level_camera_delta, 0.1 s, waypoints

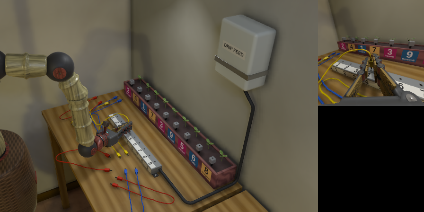R -124 1054 1385, 57 14 81, 82 -3 -57, 12. Base. Camera 1141, 2 56 83, 100 -3 0

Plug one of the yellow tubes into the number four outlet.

R501502503500500500488 B500500500
